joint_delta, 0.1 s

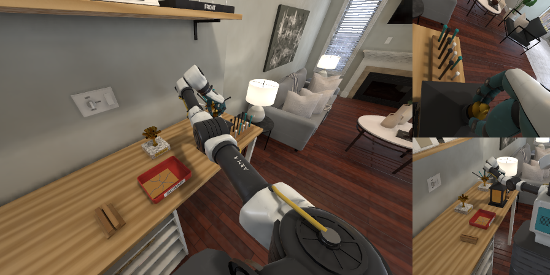R joints 78 16 29 -35 -110 88, 566 -500 261, 0 0 -100, -43 -90 0, 22, tips 15 28 124, 25 65 125, 7 66 125, -10 43 56, -22 42 51. Torso joints 410. Base. Head -37 38. Camera 67 -58 625, 62 -47 -62, -61 -80 0

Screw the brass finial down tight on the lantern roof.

R497500506501499494485t502511497i498494499m499494498r500500500l500500500 B500500500
